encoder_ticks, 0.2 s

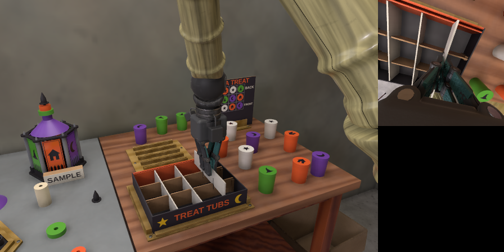R joints 144 -1 -49 130 48 -36 -35, 441 -540 886, -1 1 -100, -77 -64 0, 2. Torso joints 534. Base. Camera 288 124 1302, 27 -87 -40, -96 -29 -1
3691,2040,1493,3523,2597,1634,1650,2,534,0,0,2048

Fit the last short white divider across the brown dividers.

3692,2050,1503,3529,2608,1656,1642,0,534,0,0,2048
